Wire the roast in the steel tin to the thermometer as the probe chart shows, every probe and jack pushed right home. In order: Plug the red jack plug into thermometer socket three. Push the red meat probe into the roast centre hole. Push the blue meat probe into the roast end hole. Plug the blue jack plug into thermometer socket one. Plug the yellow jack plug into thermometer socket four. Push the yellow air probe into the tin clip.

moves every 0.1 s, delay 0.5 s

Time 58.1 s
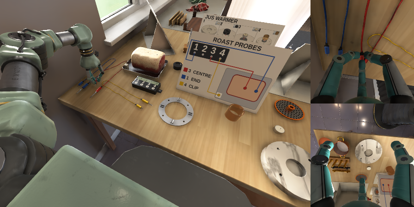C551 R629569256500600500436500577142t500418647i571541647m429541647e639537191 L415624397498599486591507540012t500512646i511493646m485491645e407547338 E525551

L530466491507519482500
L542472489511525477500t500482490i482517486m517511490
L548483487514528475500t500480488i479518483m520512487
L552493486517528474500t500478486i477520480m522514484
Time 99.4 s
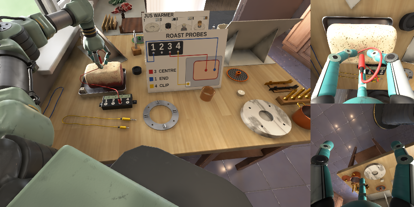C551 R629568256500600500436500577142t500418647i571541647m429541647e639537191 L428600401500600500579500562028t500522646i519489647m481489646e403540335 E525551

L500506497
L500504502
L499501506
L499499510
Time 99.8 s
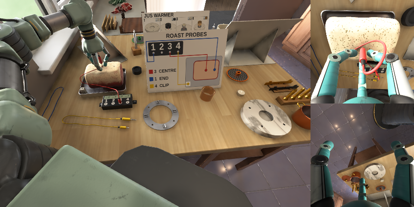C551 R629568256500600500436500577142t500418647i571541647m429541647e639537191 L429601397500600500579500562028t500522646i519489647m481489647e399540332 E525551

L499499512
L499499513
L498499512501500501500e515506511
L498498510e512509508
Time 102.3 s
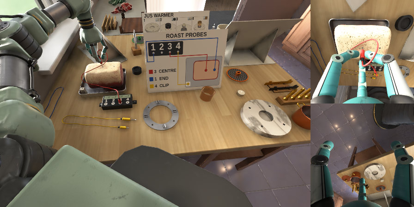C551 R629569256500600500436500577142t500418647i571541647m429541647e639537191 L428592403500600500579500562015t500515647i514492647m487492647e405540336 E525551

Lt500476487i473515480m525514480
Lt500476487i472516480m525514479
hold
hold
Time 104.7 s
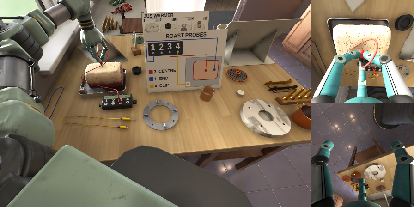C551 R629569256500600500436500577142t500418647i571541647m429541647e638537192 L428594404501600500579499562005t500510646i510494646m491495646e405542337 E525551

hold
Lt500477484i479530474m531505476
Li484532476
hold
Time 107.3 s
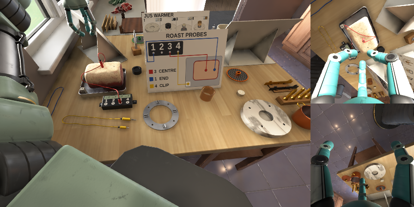C551 R629568256500600500436500577142t500418647i571541647m429541647e639537191 L425555402500600500467500594027t500522646i519489647m481490646e413516336 E525551

L484491492500447501500e498499499
L484494492500447500500e496501498
L484497492500446500500e494501498
L483497492500446500500
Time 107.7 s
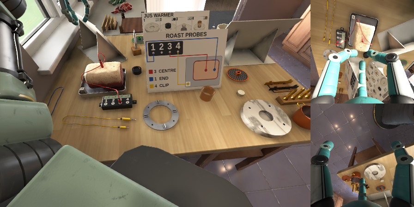C551 R629568256500600500436500577142t500418647i571541647m429541647e639537191 L421546400500600500414500551028t500522646i519489647m482489646e416510334 E525551

L483498492500446500500
L483500491500446500500e491501496
L483501491500446501500e490504497
L483503492500446501500e490506497
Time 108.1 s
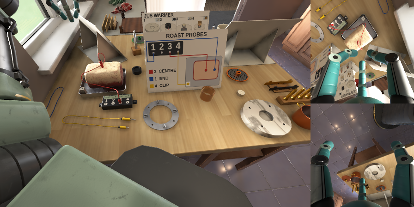C551 R629568256500600500436500577142t500418647i571541647m429541647e639537191 L415544398500600499401500485028t500522646i519489647m482489646e413509332 E525551

L483504492500446500500e490503496
L484506492500446500500e489505496
L484508492500446500500e488506495
L484511492500446501500e486509495
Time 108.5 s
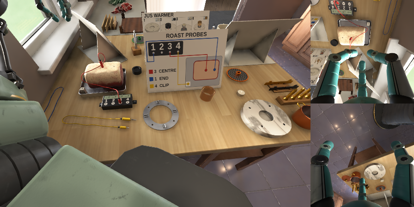C551 R629568256500600500436500577142t500418647i571541647m429541647e639537192 L409544396500600499434500425028t500522646i519489647m482489646e409509330 E525551

L485516492500446501500e484512494
L486521493500446501500e484514494
L486529494500446500500e482519493
L487535494501447500500e479523492
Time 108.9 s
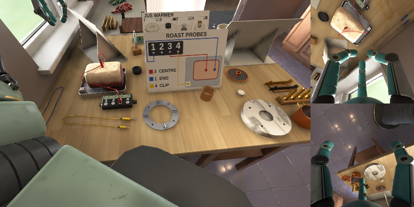C551 R629568256500600500436500577142t500418647i571541647m429541647e639537191 L403546393500600499498499400028t500522646i519489647m482489646e404511327 E525551

L489537494501450500500e480525493
L490535494500455501500
L492527495500465500500
L495519496500476500500e493514497
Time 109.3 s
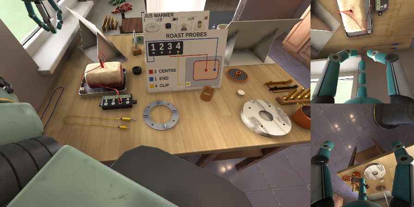C551 R629568256500600500436500577142t500418647i571541647m429541647e639537192 L397554391499600499563499422028t500522646i519489647m482489646e397516325 E525551

L498510497501486500500
L499504498500493500500
L500500498500497500500
L500499498
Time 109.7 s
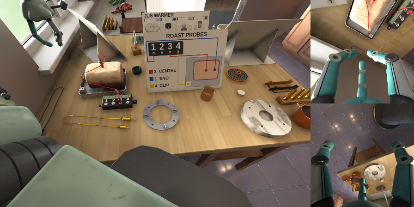C551 R630568256500600500436500577142t500418647i571541647m429541647e639537192 L393568390499600499595500470028t500522646i519489647m482489646e390524322 E525551

hold
hold
B500497502
B501487510
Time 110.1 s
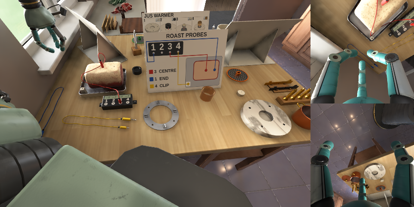C551 R630568256500600500436500577142t500418647i571541647m429541647e639537192 L393571390500600499599500483028t500522646i519489647m482489646e389527321 E525551

B502474520
B503461530
B504451537
B505443543
B506440546
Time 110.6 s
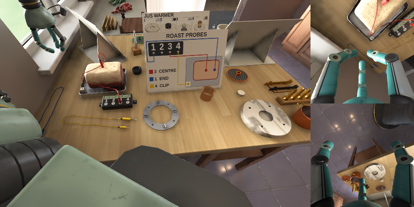C551 R630568256500600500436500577142t500418647i571541647m429541647e641537192 L393572389500600499599500483028t500522646i519489647m482489646e390527320 E525551

B506440546
B506444543
B505451538
B503462530
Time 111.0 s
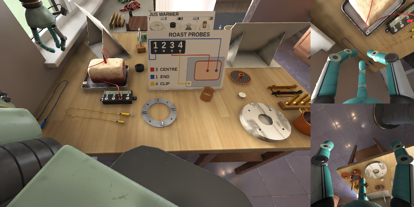C551 R631569255500600500436500577142t500418647i571541647m429541647e644538192 L394571389500600499599500483028t500522646i519489647m482489646e391527318 E525551

B502474520
B501487509
hold
hold
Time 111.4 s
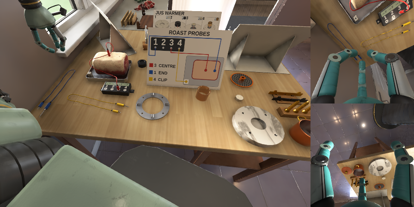C551 R629569256500600500436500577142t500418647i571541647m429541647e641537193 L392571390499600499599500483028t500522646i519489647m482489646e389527320 E525551

hold
hold
hold
E501500
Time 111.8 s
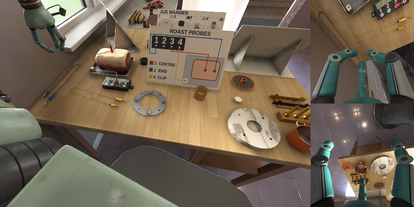C551 R629569256499600500436500577142t500418647i571541647m429541647e637537193 L392571390499600499599500483028t500522646i519489647m482489646e387527322 E525551

E514499
E541496
E573493
E597491
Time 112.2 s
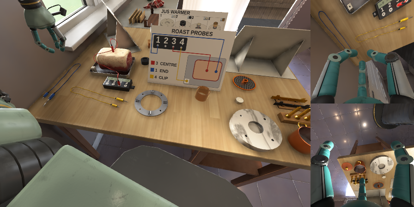C551 R630568256500600500436500577142t500418647i571541647m429541647e640537191 L393572389500600499599500483028t500522646i519489647m482489646e389527321 E525551

E602490
E586492
E554495
hold
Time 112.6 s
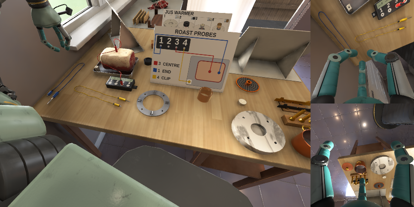C551 R631569244500600500443500582142t500418647i571541647m429541647e635538179 L407571398499600499597500474028t500522646i519489647m482489646e397527331 E530550

hold
hold
hold
hold
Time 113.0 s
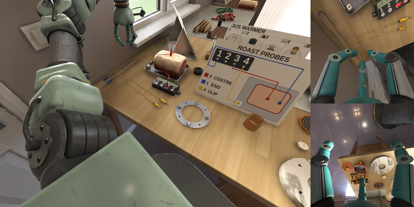C548 R626569191500600500480500598142t500418647i571541647m429541647e604538130 L479572420499600499579500439028t500522646i519489647m482489646e444528362 E553548

hold
L493506499
L485515501
L474527503
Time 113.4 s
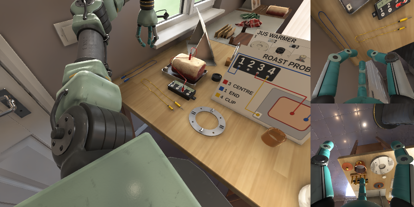C548 R623569184500600500485500599142t500418647i571541647m429541647e598538124 L490572421499600499575500434028t500522646i519489647m482489646e451528365 E557548

L466536504
L461542505
L460544505
L461543505501500499500
L461542504
L462543504
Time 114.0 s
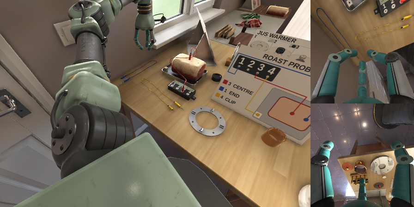C548 R623570184500600500485500599142t500418647i571541647m429541647e598538124 L484579422499600499575500434028t500522646i519489647m482489646e445534364 E557548

L463543504
L467540504501501500500
L471536503
L479527502
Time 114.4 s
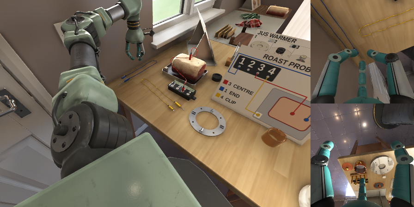C548 R623569184500600500485500599142t500418647i571541647m429541647e598538124 L470596424500600499575500434028t500522646i519489647m482489646e437542362 E557548

L486518501
L493508500
hold
hold
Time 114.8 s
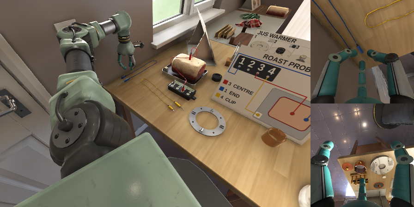C548 R623569184500600500485500599142t500418647i571541647m429541647e598538124 L457612426500600500575500434028t500522646i519489647m482489646e433547360 E557548

hold
hold
hold
hold
